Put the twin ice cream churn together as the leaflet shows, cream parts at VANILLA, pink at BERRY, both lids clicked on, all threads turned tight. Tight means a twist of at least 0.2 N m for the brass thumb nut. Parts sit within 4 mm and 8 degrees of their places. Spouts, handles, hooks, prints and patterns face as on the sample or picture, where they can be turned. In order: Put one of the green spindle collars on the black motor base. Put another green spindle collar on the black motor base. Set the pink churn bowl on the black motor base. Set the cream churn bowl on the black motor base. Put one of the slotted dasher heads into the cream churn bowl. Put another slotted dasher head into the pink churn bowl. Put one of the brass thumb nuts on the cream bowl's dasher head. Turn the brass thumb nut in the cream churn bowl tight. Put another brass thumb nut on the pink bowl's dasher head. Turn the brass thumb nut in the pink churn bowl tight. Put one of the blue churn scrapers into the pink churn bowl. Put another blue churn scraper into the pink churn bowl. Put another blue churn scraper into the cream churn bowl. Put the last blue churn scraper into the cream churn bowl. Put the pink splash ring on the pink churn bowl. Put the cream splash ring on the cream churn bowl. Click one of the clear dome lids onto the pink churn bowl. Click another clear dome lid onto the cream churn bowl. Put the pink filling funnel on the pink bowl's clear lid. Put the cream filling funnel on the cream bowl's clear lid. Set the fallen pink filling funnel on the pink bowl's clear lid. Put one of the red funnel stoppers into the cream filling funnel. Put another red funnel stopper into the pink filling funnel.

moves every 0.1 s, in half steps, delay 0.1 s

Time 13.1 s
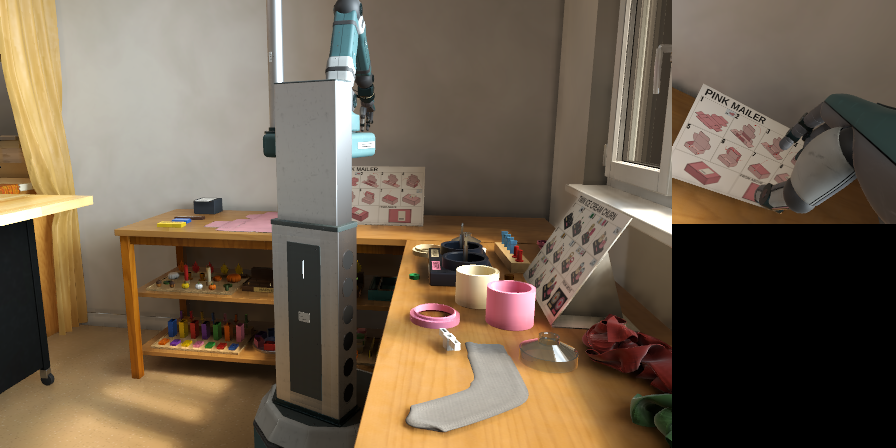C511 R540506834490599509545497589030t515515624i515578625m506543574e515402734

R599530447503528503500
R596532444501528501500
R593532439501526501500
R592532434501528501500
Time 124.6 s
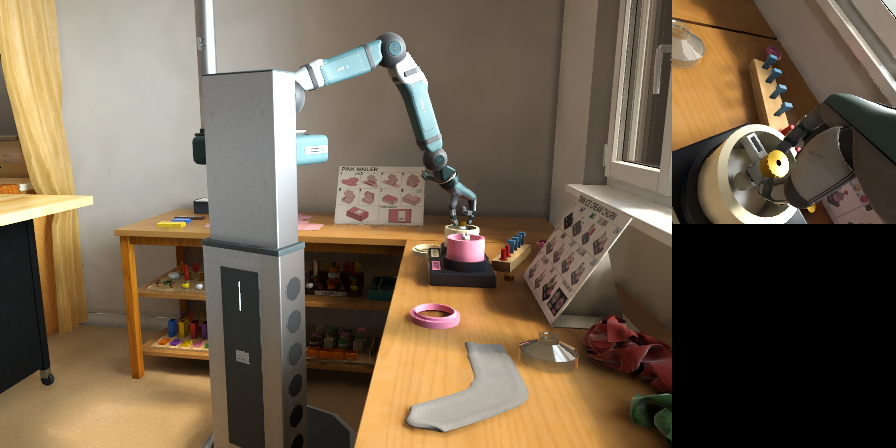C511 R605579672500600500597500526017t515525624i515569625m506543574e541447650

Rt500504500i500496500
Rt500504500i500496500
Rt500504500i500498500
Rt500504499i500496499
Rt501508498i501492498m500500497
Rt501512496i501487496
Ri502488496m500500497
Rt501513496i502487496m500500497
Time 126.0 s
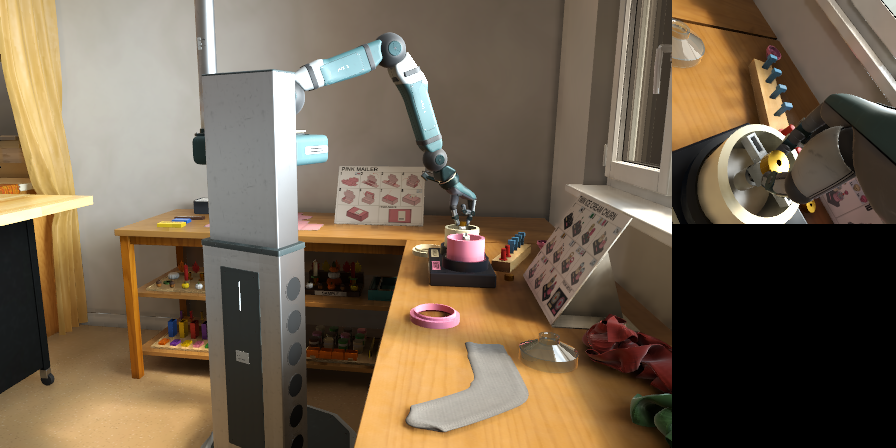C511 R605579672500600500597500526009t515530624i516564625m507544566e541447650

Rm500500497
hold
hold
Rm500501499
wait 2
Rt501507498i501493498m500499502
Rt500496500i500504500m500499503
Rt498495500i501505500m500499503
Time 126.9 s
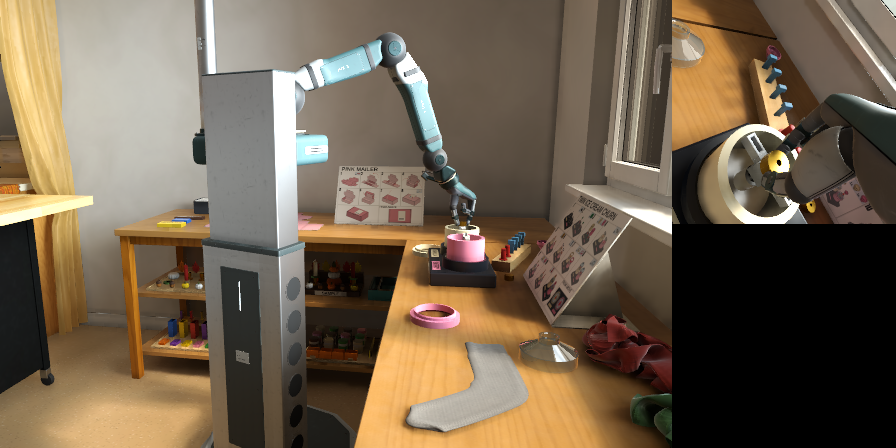C511 R605579672500600500597500526011t515529624i516565625m507544564e541447650

Rt493497500i507503500m500500503
Rt487502500i512498500
Rt486507500i514493500m500500502
Rt490508500i509492500m500500502
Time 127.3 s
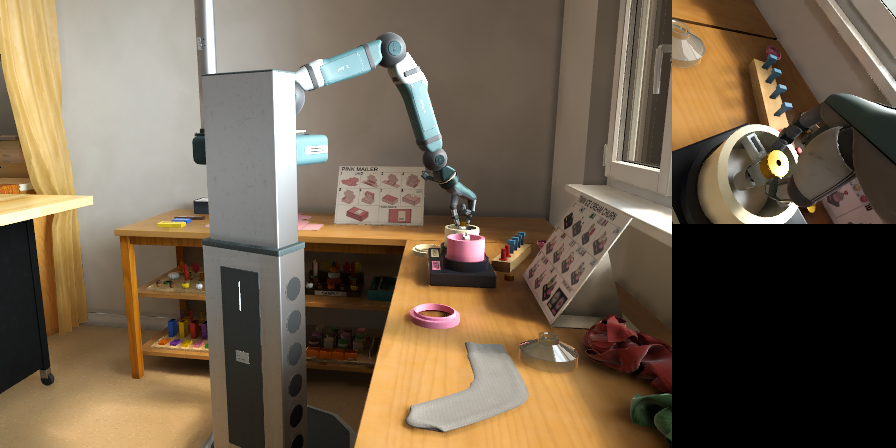C511 R605579672500600500597500526012t503528624i527566625m507543567e541447650

Rt499510500i502491499
Rt507513499i495488497
Rt511514498i492486496m500500501
Rt512508499i494490497
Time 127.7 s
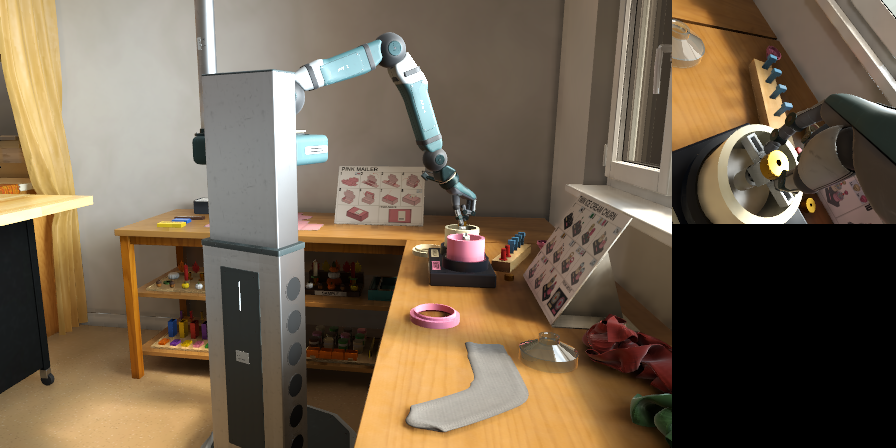C511 R605579672500600500597500526000t502536624i529558625m507543569e541447650

hold
Rt512508498i494490496
Rt513509497
Rt513510496i493490495m500500501
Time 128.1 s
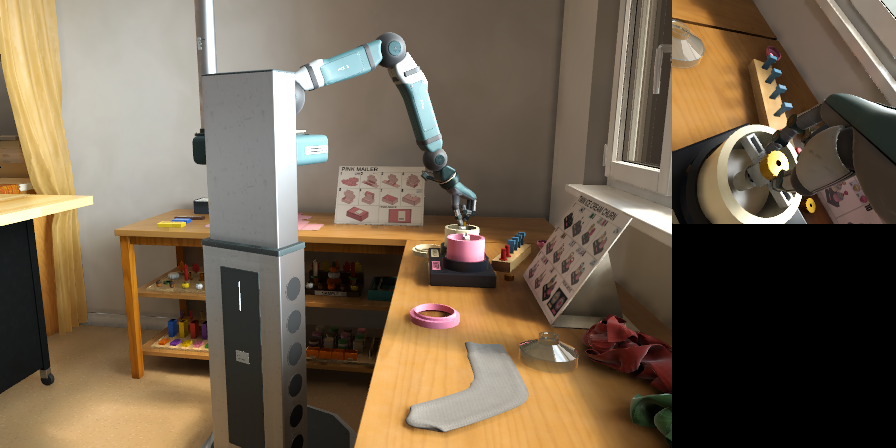C511 R605578672500600500597500526004t504533624i526560626m507543569e541447650

Rt513512496i493489495
Rt513513496
Rt512514495i496487495
hold
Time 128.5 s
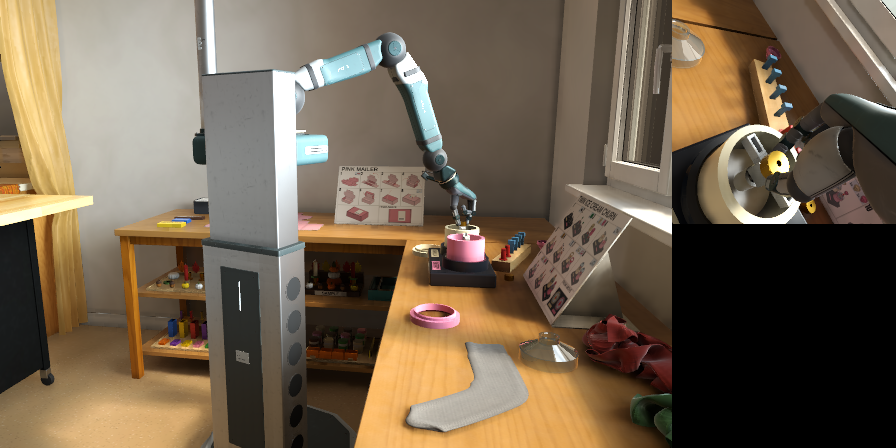C511 R605579672500600500597500526009t512530625i518564625m507543570e541447650

Rt504499500i497501500
Rt502496500i498504500
Ri499505500
Rt496497500i504503500
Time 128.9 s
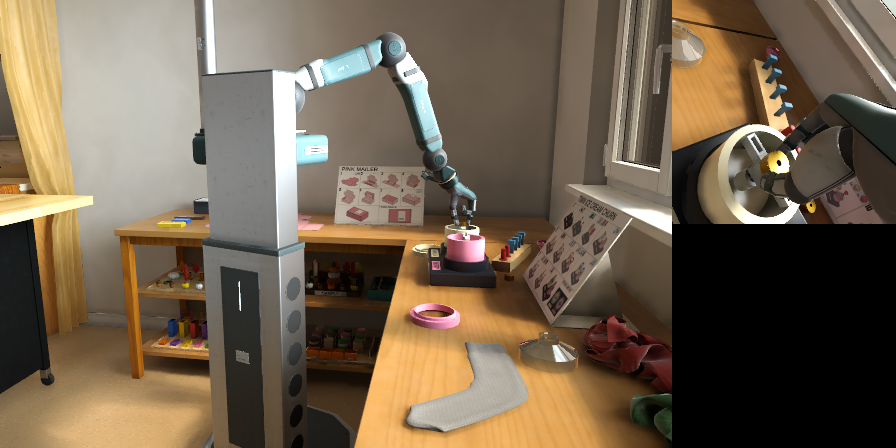C511 R605579672500600500597500526014t516527624i515567625m507543570e541447650

Rt489501500i510499500
Rt485505500i515495500
Rt486508500i513493500
Rt494509499i506492499
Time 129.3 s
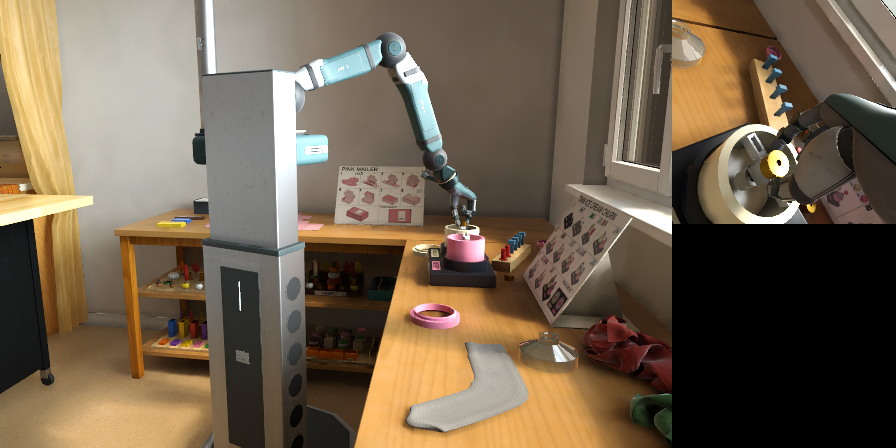C511 R605579672500600500597500526010t501529625i529565625m507543570e541447650

R501500499t504512499i498489498
Rt511514498i493486496
Rt512509499
Rt512508499i494490497
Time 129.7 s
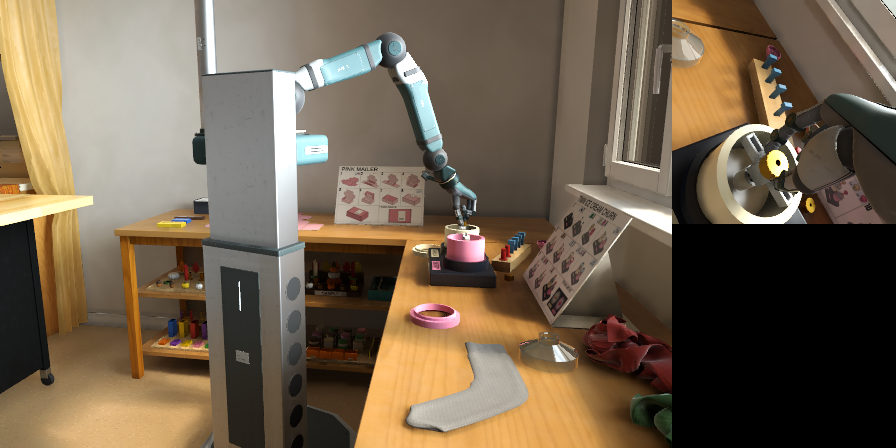C511 R605579672500600500597500526001t502536624i529559625m507543570e541447650

R499500501i494490496
Rt512509498i493490496
Rt513510497i493490495
Rt514511496i493489495
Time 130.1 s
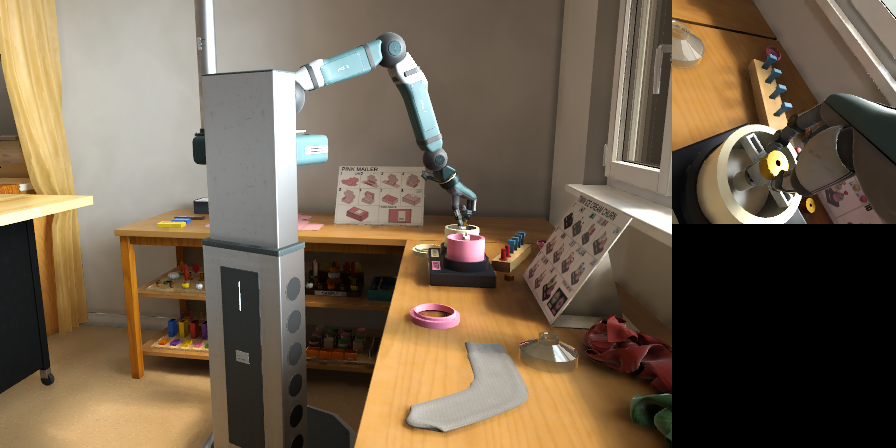C511 R605578672500600500597500526005t505533625i525561625m507543570e541447650

Rt514512495i494488495
Rt513514495i495487495
hold
Rt505500500i497500500
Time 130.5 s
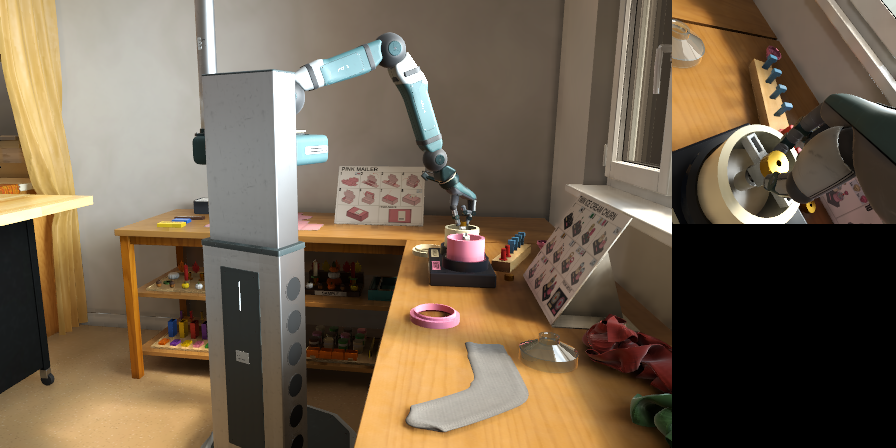C511 R605579672500600500597500526009t514529624i516564625m507543570e541447650

Rt503498500i498503500
Rt502496500i499504500
Rt498497499i501503499
Rt492499500i508501500
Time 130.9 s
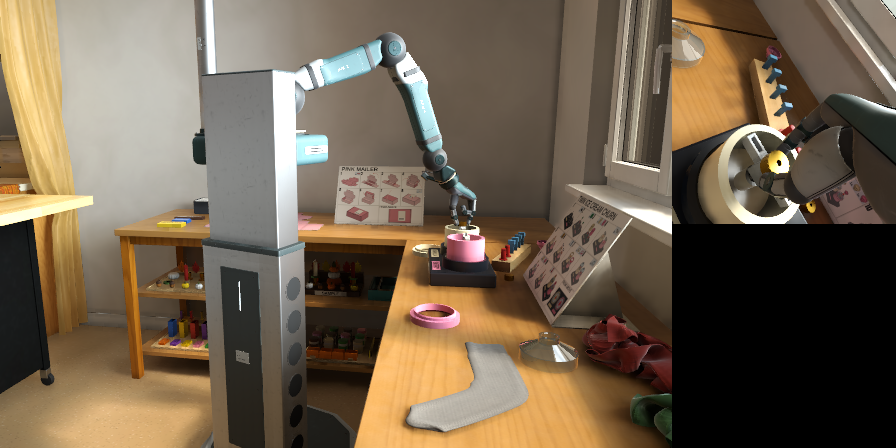C511 R605579672500600500597500526015t516526624i515568625m507543570e541447650

Rt485503500i513497500
Rt484507500i514493500
Rt490509500i509492500
Rt500511499i501490498
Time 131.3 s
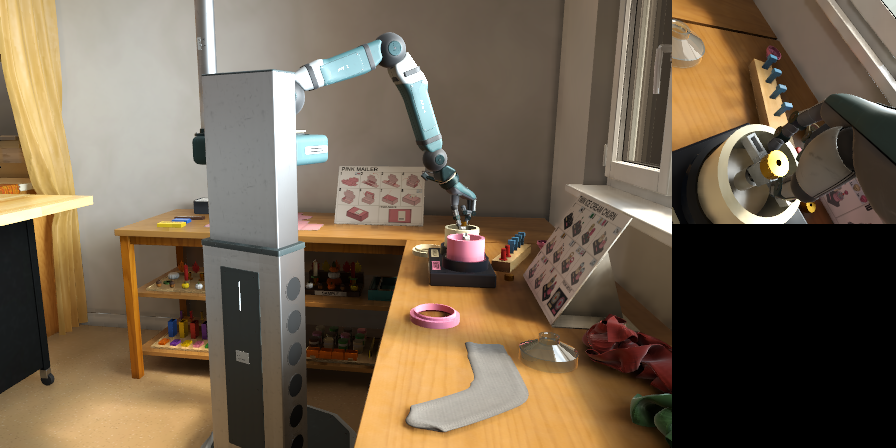C511 R605579672500600500597500526007t499531624i530563625m507543570e541447650

Rt509514499i495487497
Rt512514498i493486496
Rt512508499i493490497
Rt512508498
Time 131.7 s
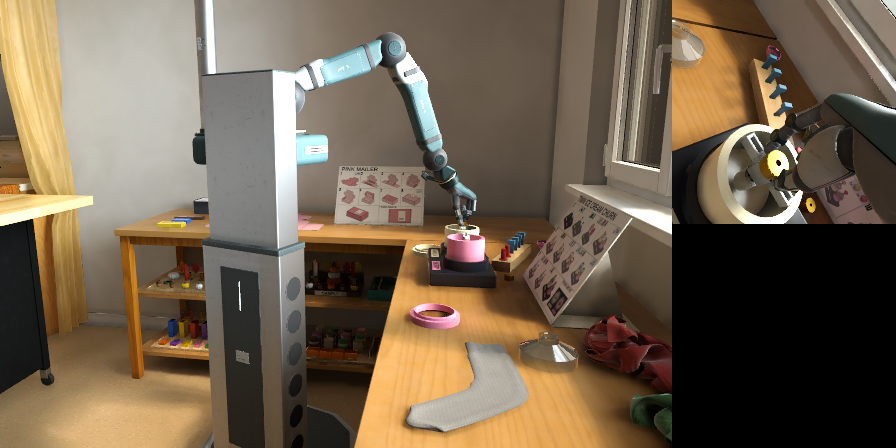C511 R605578672500600500597500526000t502536624i529559625m507543570e541447650

Rt512508498i493490496
Rt513510497i494490495
Rt514511496i494489495
Ri494489495
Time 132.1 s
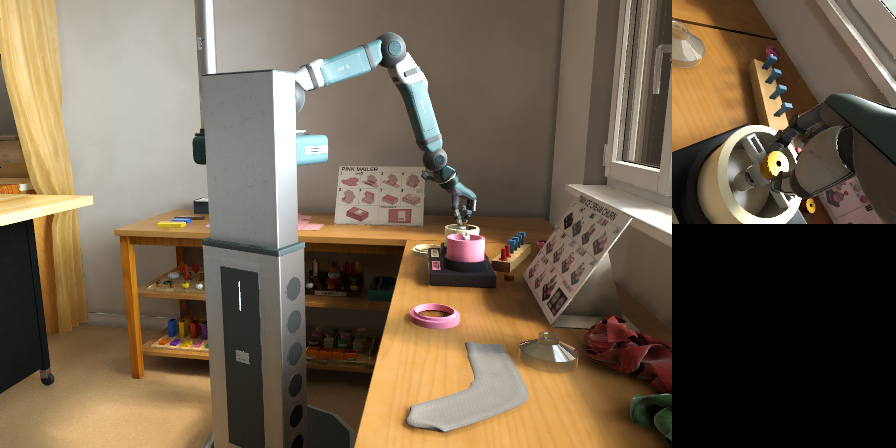C511 R605579672500600500597500526006t506532624i524562625m507543570e541447650

Rt513513495i494488495
Rt511515495
Ri498486496
Rt503499500i498501500
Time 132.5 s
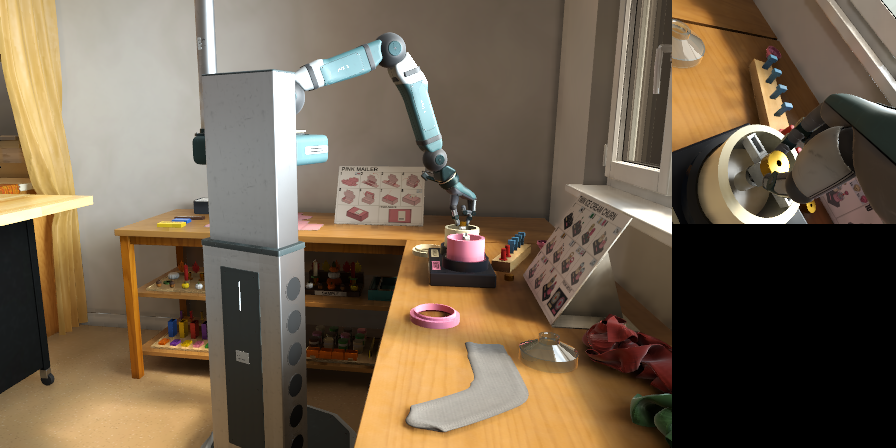C511 R605579672500600500597500526010t515529624i516565625m507543570e541447650

Rt502496500i499504500
Rt500496500i500504500
Rt495498500i505502500
Rt488502500i511498500
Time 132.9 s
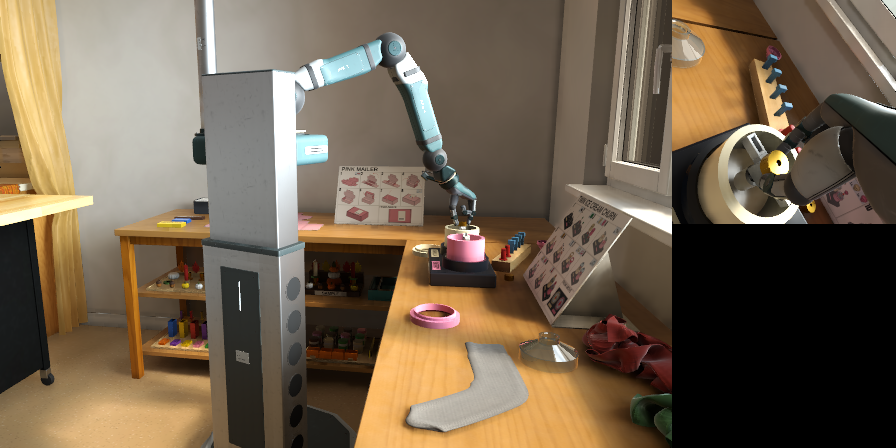C511 R605579672500600500597500526015t515526624i516569625m507543570e541447650

Rt484506500i515494500
Rt487508499i511492499
Rt496509499i504491499
Rt505512499i496489498
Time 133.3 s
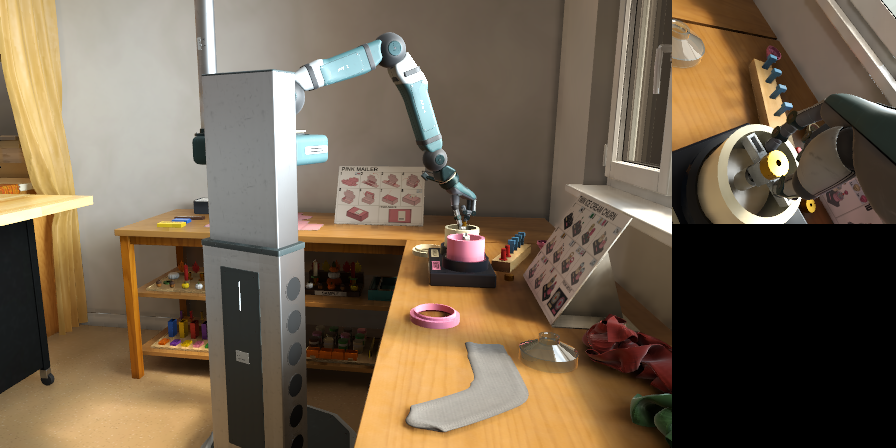C511 R605579672500600500597500526004t499533624i531561625m507543570e541447650

Rt511514498i493486496
Rt512509500i493489497
Rt512509499
Rt512509498i494490496
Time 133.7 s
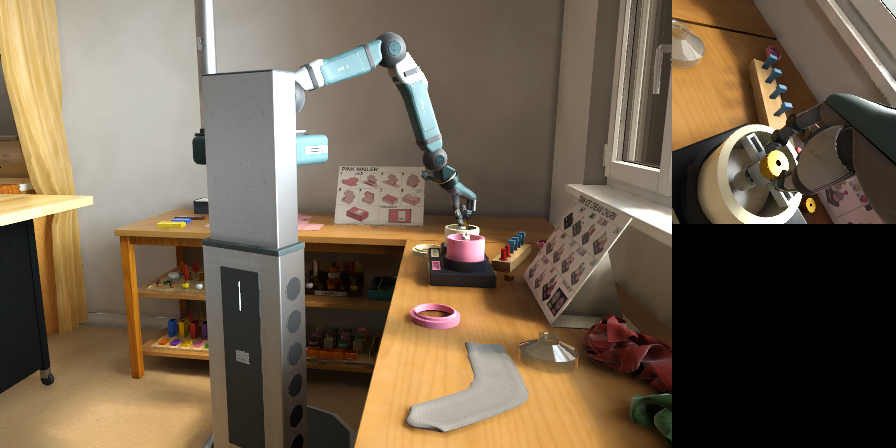C511 R605578672500600500597500526002t503535625i527560626m507543570e541447650

Rt513509497i494490495
Rt513510497i493489495
Rt514511496
Rt513513496i494488495
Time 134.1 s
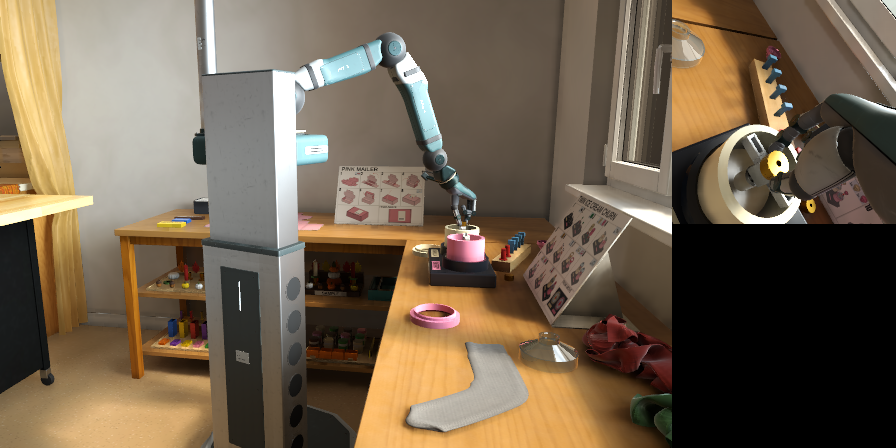C511 R605579672500600500597500526007t507531624i522563625m507543570e541447650

Rt512514495
hold
Rt505500500i498501500
Rt503497500i498503500
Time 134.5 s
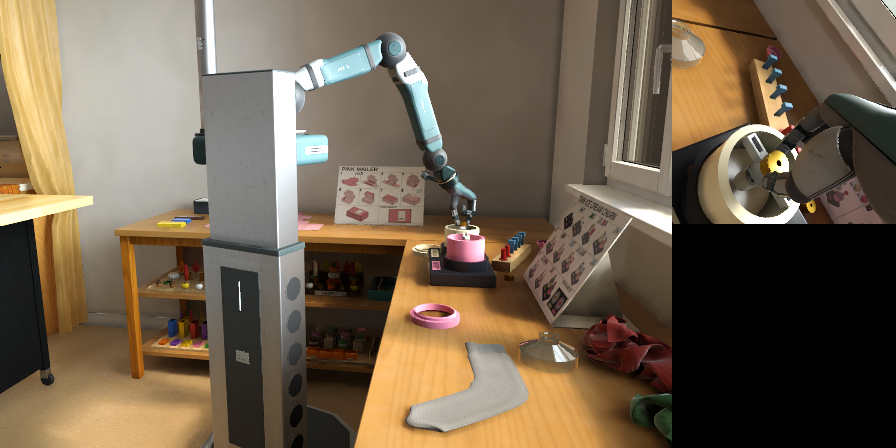C511 R605579672500600500597500526010t514529624i516565625m507543570e541447650

Rt502496500i498504500
Rt498497500i502503500
Rt491500500i509500500
Rt485504500i514496500
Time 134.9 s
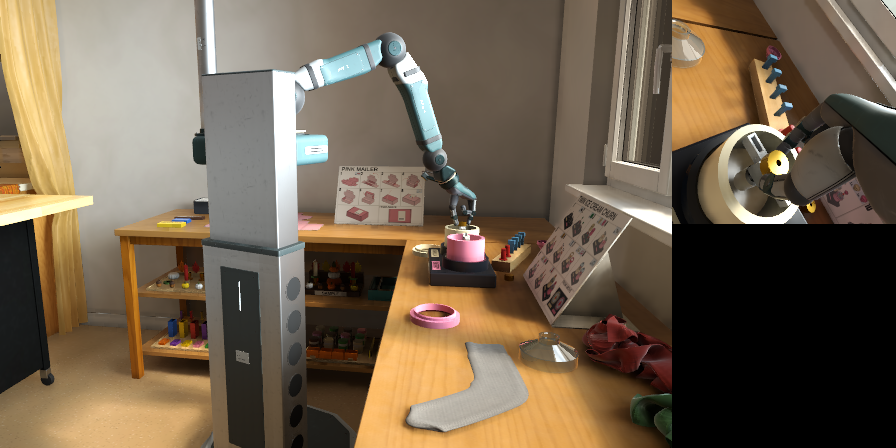C511 R605579672500600500597500526015t513526624i518569625m507543570e541447650

Rt485507500i514493500
Rt491509499i507492499
Rt502511499i499489498
Rt509514498i493486496
